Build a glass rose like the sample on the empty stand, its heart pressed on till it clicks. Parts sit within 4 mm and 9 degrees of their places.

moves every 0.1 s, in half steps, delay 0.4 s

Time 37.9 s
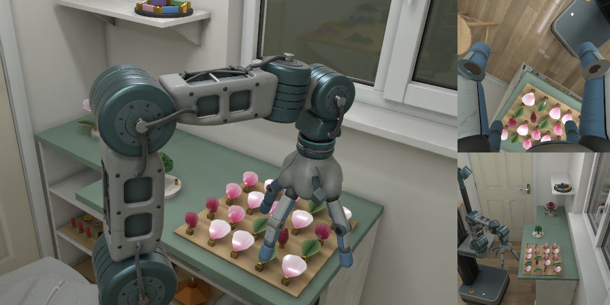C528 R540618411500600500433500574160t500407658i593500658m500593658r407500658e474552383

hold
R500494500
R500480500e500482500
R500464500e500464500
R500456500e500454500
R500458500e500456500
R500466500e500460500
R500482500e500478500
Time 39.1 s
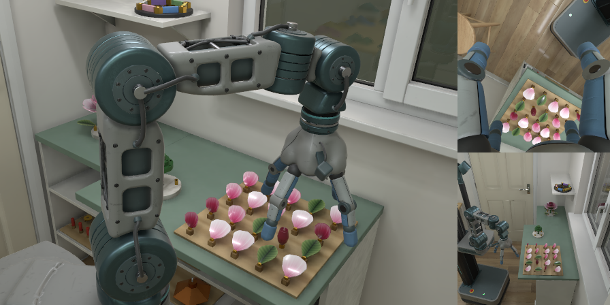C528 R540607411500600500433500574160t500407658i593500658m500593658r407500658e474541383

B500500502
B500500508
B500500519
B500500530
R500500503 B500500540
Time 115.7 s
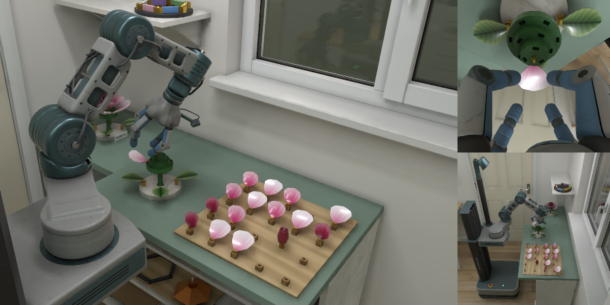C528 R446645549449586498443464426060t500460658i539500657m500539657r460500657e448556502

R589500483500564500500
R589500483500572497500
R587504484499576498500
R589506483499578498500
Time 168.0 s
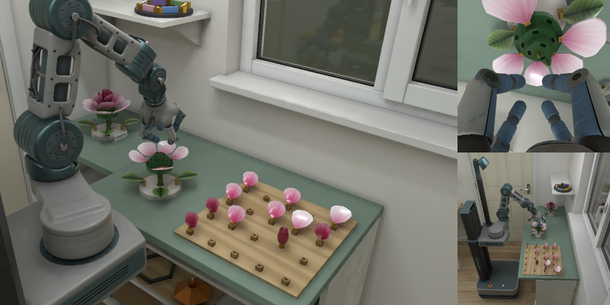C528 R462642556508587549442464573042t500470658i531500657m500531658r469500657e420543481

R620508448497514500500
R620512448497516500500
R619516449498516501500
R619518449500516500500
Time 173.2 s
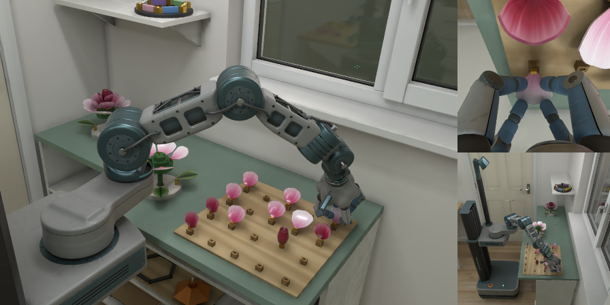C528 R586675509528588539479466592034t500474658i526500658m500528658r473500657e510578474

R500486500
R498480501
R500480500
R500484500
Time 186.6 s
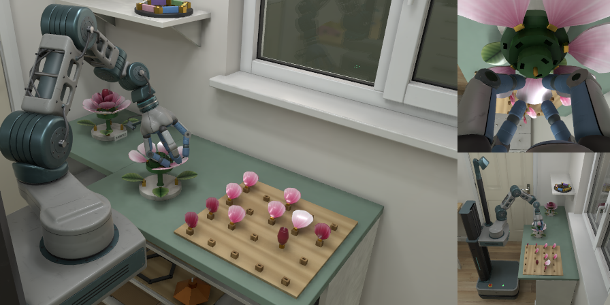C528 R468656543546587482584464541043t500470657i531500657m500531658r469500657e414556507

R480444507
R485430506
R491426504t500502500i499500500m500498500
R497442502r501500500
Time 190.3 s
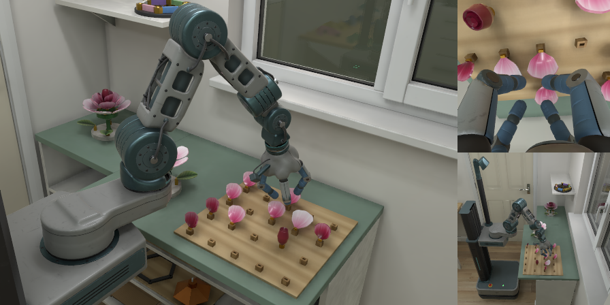C528 R549663508525594524492477597040t500471658i530500657m500530658r470500657e491547470

R508498477506494498500
R505498487504496499500
R504498495
hold
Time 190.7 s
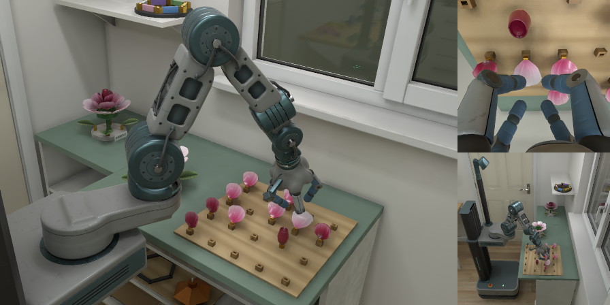C528 R554662500526590534482470594040t500471658i530500657m500530658r470500657e495547460

hold
R502510503
R505524507499502498500
R508540511
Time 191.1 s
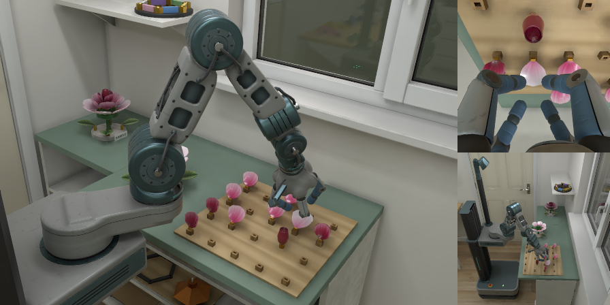C528 R555661497526589537479468592040t500471658i530500657m500530658r470500657e496547458

R510550515
R510546515
R508534514
R504520509
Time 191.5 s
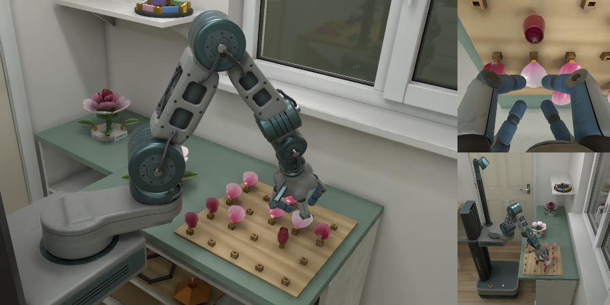C528 R556665498527589537479468593040t500471658i530500657m500530658r470500657e500549460

R503512505
R502508503
R502506503
R501504502
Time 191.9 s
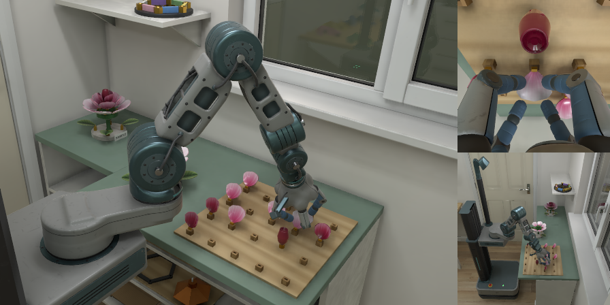C528 R558674501527589537479468593040t500471658i530500657m500530658r470500657e507554463

R501504502
Rt500499499
R501502502500500500500t500506499i495500500m500495500r505500500
Rt500505500
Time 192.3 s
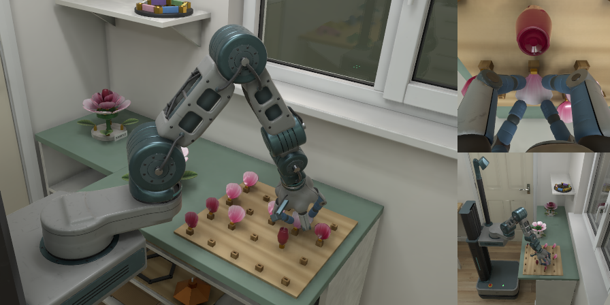C528 R558675502527589537479468592039t500471658i530500657m500529657r470500657e508555464

Ri495500500
Rt500499500i495500500m500499500r502500500
Rt500505498i492500497m500492497r508500497
Rt500514493i479500489m500478489r521500490
Rt500523488i467500480m500466481r533500481
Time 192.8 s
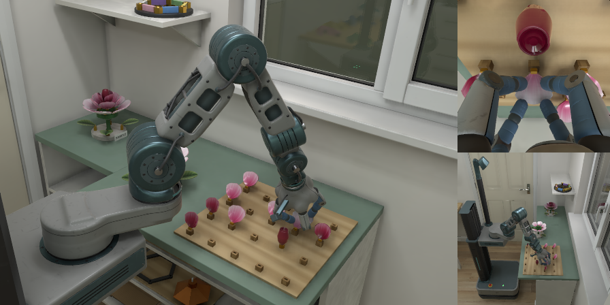C528 R558675502527589537479468592035t500474658i527500658m500527658r473500658e508555464

Rt500524487i464500478m500464478r536500478
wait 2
R501504502500500500500
R500502500502500499500
R499498498505500497500
R498496497507500495500
R498492497507500495500
R499492498
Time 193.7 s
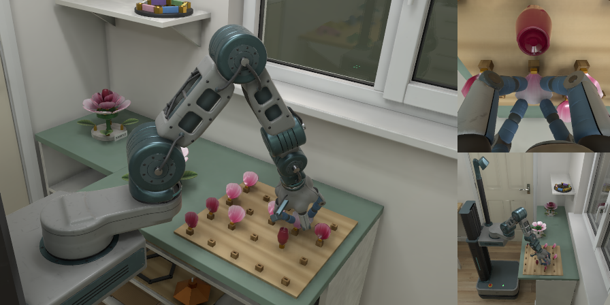C528 R558675502527589537479468592034t500474657i526500658m500527658r473500658e508555463

R499492498502500499500
R502486499
R502480499
R500480500
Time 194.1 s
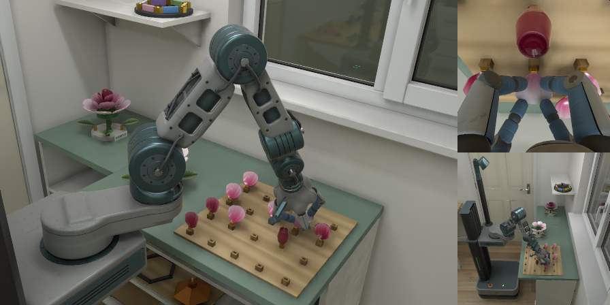C528 R558674501530586541478465591034t500474657i526500658m500527658r473500658e508554462

R497486500
R500492500
hold
hold
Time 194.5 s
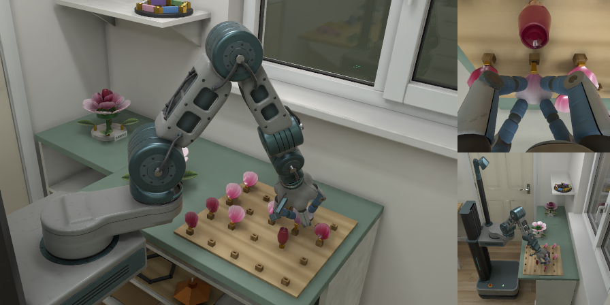C528 R558670501530586541478464591034t500474657i526500658m500527658r473500658e505552460

hold
R500492500
R500482500
R497468500
R497454500
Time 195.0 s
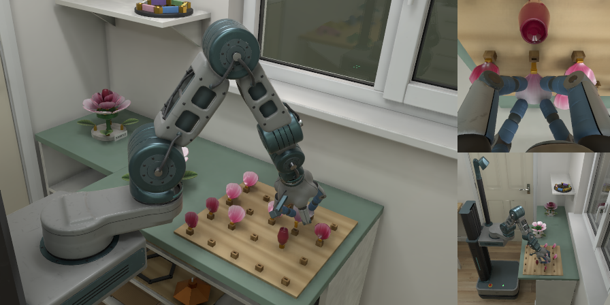C528 R558669501530586541478464591034t500474657i526500658m500527658r473500658e504552460

R491444501500496500500
R480442502499490498500
R469450505497484500500
R461458508494478499500
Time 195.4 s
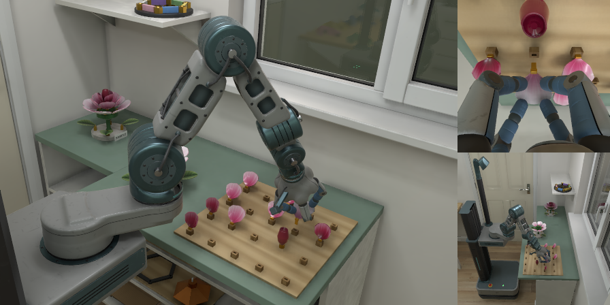C528 R557664501530586541478464591034t500474657i526500658m500527658r473500658e499548459

R456470507494472499500
R454478508494468499500
R453484507496466501500
R454488508496464501500
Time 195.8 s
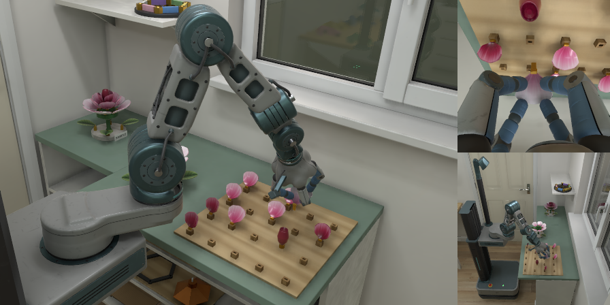C528 R553653502527586542470466589034t500474657i526500658m500527658r473500658e488544457

R456488507494464499500
R455488510493466500500
R457486511494468502500
R457488511496468501500
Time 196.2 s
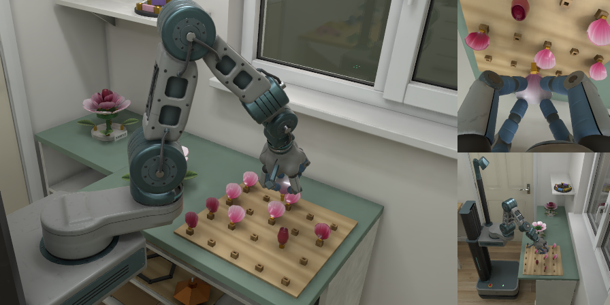C528 R542648504518588544450470581034t500474657i526500658m500527658r473500658e483542454

R458488510496466501500
R458488513496466501500
R460488516497468500500
R458490517497466500500
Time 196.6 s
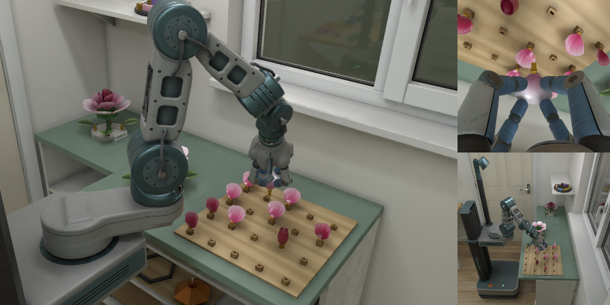C528 R533645506507590543431473567034t500474657i526500658m500527658r473500658e479541453

R460490519498466501500
R459492522498466501500
R457492523498464501500
R457492526500462500500
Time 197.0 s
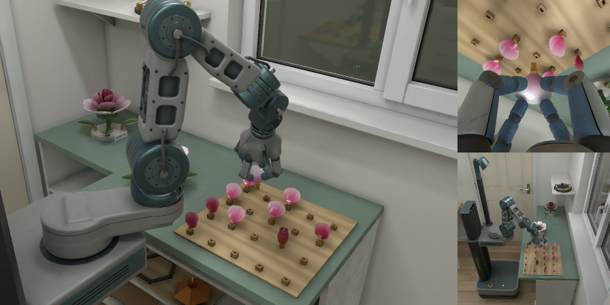C528 R523643509497591541416475549034t500474657i526500658m500527658r473500658e477541453

R458492527500460500500
R456492531501458502500
R451492535501452502500
R445494537501448502500
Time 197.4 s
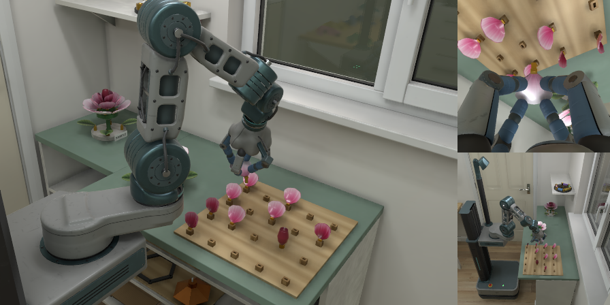C528 R514641513487592538407476526034t500474657i526500658m500527658r473500658e477541455

R442494539501444502500
R440494540501440502500
R439494539501438502500
R435496537498438501500
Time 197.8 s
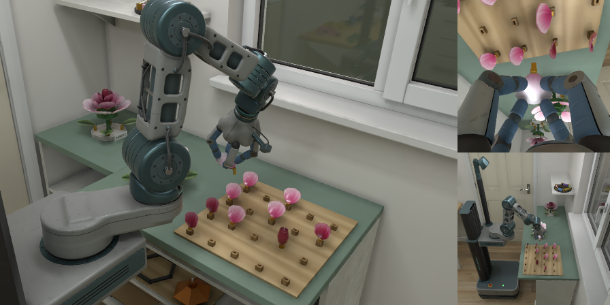C528 R504639520474591531403475493034t500474657i526500658m500527658r473500658e479542460

R433498531498436501500
R432498529498436504500
R431498524496436505500
R431500520495436503500
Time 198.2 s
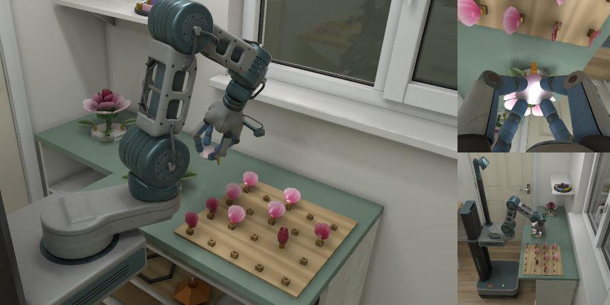C528 R491638528463591517416475452034t500474657i526500658m500527658r473500658e481544470

R430500516495436503500
R429500511493436505500
R428502510493438505500
R427502511495440506500
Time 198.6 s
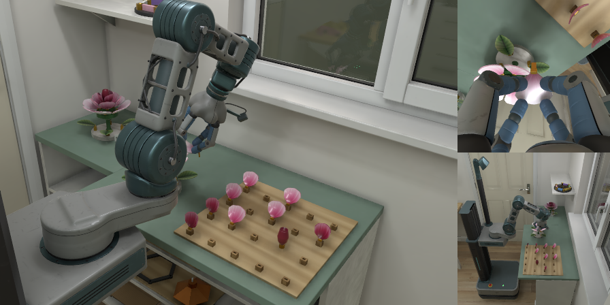C528 R476638533457590496448472420034t500474657i526500658m500527658r473500658e480547483

R427506511495446506500
R430512508495456503500
R445528505497468502500
R462542502498480504500
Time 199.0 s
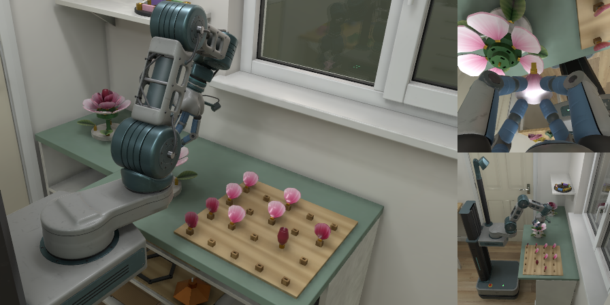C528 R461638535462589473491467406034t500474657i526500658m500527658r473500658e474551496

R481546501
R494542502
R500530500
R502520499
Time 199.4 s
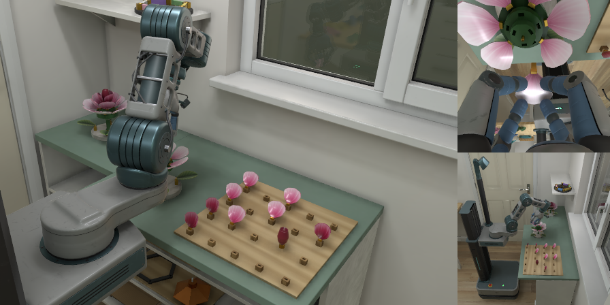C528 R448642536470586459520464409034t500474657i526500658m500527658r473500658e468555505

R500510500
R500504500
hold
hold
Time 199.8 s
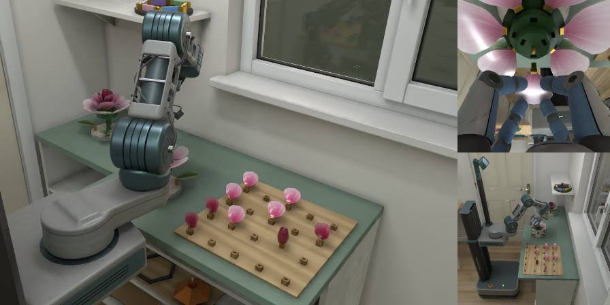C528 R446650537470586458522464409034t500474657i526500658m500527658r473500658e469557507

hold
R501500502
R501502504499500498500
R502506506
R501508504
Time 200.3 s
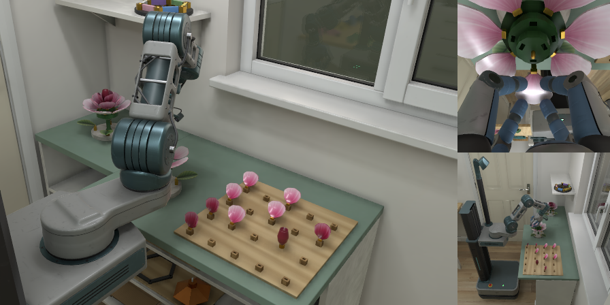C528 R446651537470586459522464409034t500474657i526500658m500527658r473500658e469557507

R503508500
R502506499
R500506500
hold
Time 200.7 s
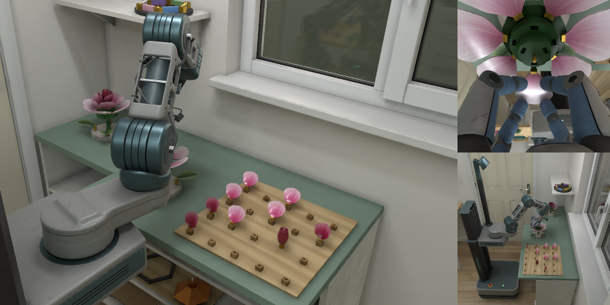C528 R446652538471586458521463409034t500474657i526500658m500527658r473500658e469558508

R500502500
R500502500
hold
hold
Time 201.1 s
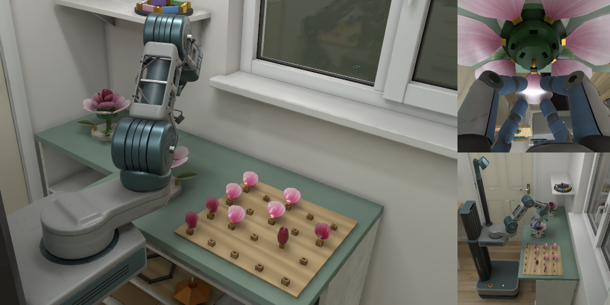C528 R447653538471586458521463409034t500474657i526500658m500527658r473500658e469559508

R500504500
R500510500
R500512500502502499500
R500510500
R500506500502500499500
